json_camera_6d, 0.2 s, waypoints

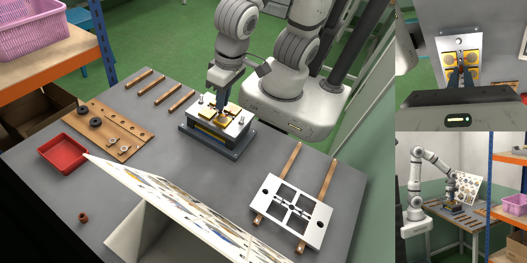R 65 -76 653, -5 67 74, -58 58 -57, 11. Camera 545, 6 -67 -74
{"arm": {"position": [0.065, -0.076, 0.653], "rotation": [0.811, 0.461, -0.360, -0.582, 0.581, -0.569], "gripper": 0.011}}

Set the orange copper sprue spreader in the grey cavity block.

{"arm": {"position": [0.065, -0.073, 0.656], "rotation": [0.811, 0.461, -0.359, -0.582, 0.581, -0.569], "gripper": 0.000}}
